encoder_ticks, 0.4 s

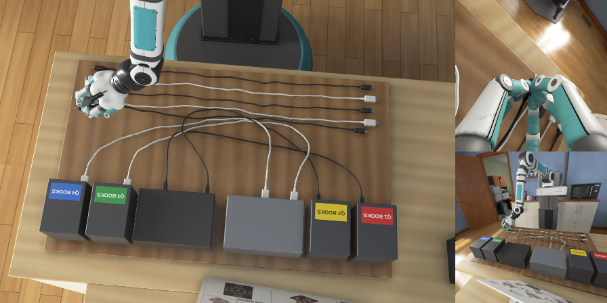R joints 24 64 100 71 -38 87, 538 -374 91, 14 -71 -70, -97 3 -23, 6, tips 0 -10 144, 9 -3 143, 5 7 143, -4 13 145, -12 -8 145. Torso joints 852. Base. Camera 1075 31 1412, -31 -2 -95, -7 100 0
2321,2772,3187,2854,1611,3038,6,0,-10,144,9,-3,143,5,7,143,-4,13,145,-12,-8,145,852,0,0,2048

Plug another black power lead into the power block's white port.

2341,2667,3329,2562,1638,3137,0,0,-1,139,-3,1,135,-2,-3,135,2,-4,134,3,2,135,852,0,0,2048
